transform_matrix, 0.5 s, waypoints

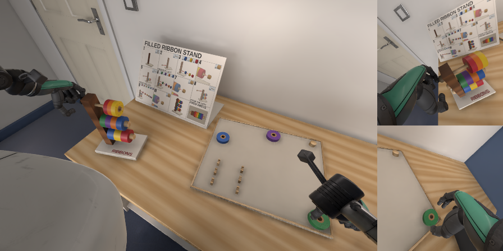R 409 -461 67, 0 1 -100, 34 -94 -1, 57, tips 15 11 124, 24 82 126, 6 82 125, -10 40 66, -22 39 60. L 559 318 208, 0 -18 -98, -100 4 -1, 18, tips 17 -24 106, 17 -70 108, 6 -44 74, -10 -40 66, -22 -39 59. Base. Camera 178 -152 601, 67 17 -72, 20 -98 -4
right matrix: 0.942 0.336 0.000 0.409 0.336 -0.942 0.008 -0.461 0.002 -0.007 -1.000 0.067; gripper: 0.057; thumb: 0.015 0.011 0.124; index: 0.024 0.082 0.126; middle: 0.006 0.082 0.125; ring: -0.010 0.040 0.066; little: -0.022 0.039 0.060
left matrix: -0.041 -0.999 -0.001 0.559 -0.984 0.041 -0.176 0.318 0.176 -0.007 -0.984 0.208; gripper: 0.018; thumb: 0.017 -0.024 0.106; index: 0.017 -0.070 0.108; middle: 0.006 -0.044 0.074; ring: -0.010 -0.040 0.066; little: -0.022 -0.039 0.059
base: 0.000 0.000 0.000

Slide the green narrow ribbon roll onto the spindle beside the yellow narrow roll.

right matrix: 0.942 0.336 0.000 0.409 0.336 -0.942 0.008 -0.461 0.002 -0.007 -1.000 0.043; thumb: 0.015 0.010 0.124; index: 0.024 0.083 0.126; little: -0.022 0.040 0.059
left matrix: -0.042 -0.999 -0.001 0.559 -0.984 0.041 -0.176 0.318 0.176 -0.007 -0.984 0.208; index: 0.017 -0.071 0.107; little: -0.021 -0.038 0.059
